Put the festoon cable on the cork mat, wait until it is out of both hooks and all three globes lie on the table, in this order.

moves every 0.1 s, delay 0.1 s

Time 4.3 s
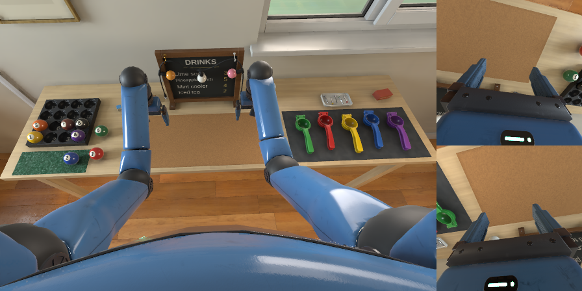C561 R534675378500600500400500493094e547635302 L437672366500600500400500494094e444638291

hold
R500499501502499500500 L500499502502501501500
R499497504504498499500 L500497504504502501500
R499494508508497498500 L501495508508503503500
R498491512513495497500 L501492514512504504500
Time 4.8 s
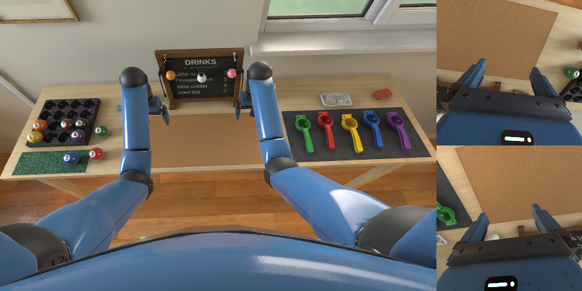C561 R533674379501600505400501491094e547635301 L437671368498600504400499496094e444638290

R497490514516494496500 L501491517515506505500
R497489516517493496500 L501490518516506506500
R497488516517493496500 L501489518516506506500
R497488516517493496460 L502489519517507506460
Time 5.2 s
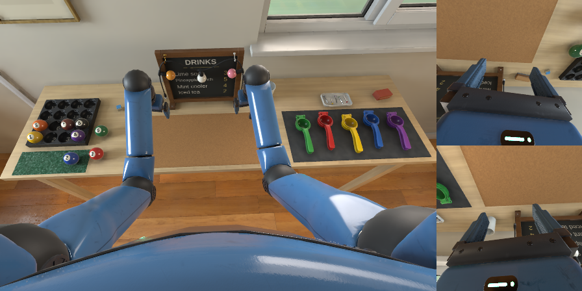C561 R532669387505595532402511482094e546639295 L437667377490595530401489504094e447641286

R497488517517493496460 L501489519517507506460
R496488517517493497460 L502488519517506505460
R496487516517493497500 L502487519517506505500
R496486516517493496460 L502488519516507506460
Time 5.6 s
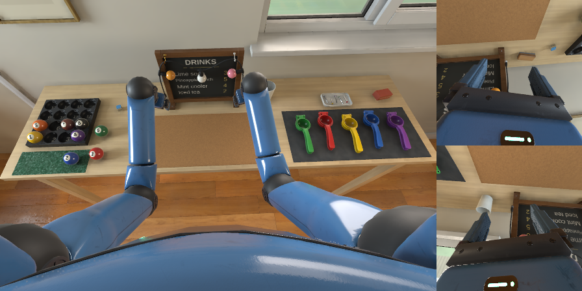C561 R530663395504583556405521476073e546642289 L438661385486583554403478510075e448644280

R496486516517493496460 L502487519517507506460
R496486516518493496470 L503487519517506506467
R496486516518493496500 L503487519517506506500
R495485516517493497500 L503487518517506506500
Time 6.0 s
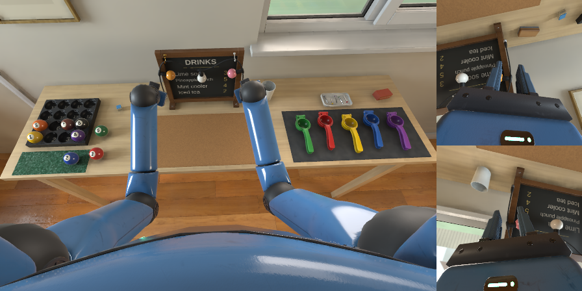C561 R528657402501565576410534473028e547645284 L439656394486565574407465512028e448646276

R495485516517493497500 L502486518516506506500
R496485516517494496500 L503485519516507505500
R495484516517494496500 L503486519517507505500
R495484515517493496500 L503486518517506506500
